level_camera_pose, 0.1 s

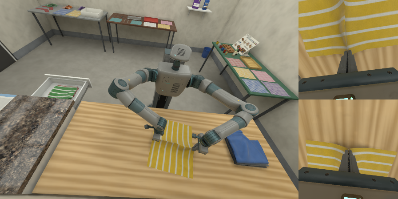R 139 885 317, 0 100 0, 22 0 97, 2. L 453 886 245, 0 100 0, 22 0 97, 2. Base. Camera 1752, 8 77 63, 99 -11 0
R535721329500600500522500597002 L613722311500600500522500597002 B500500500

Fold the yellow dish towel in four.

R535710329500600500522500597000 L613710311500600500522500597000
